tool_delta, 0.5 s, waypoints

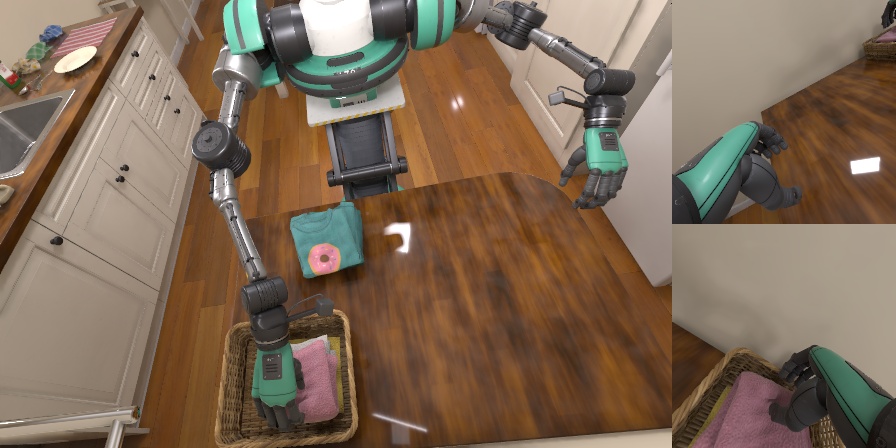R -209 664 62, 1 98 -22, 3 -22 -98, 39, tips 15 20 124, 21 74 126, 4 74 125, -12 74 122, -28 77 109. L 390 655 453, -24 96 -17, -3 17 99, 57, tips 15 -11 124, 21 -82 125, 4 -83 126, -13 -83 121, -28 -85 109. Base. Camera 1556, -17 82 55, 98 20 0

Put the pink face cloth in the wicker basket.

R474466436519500500501t500500500i500500500m500500500r500500500l500500500 L500500500500500500501t500500500i500500500m500500500r500500500l500500500
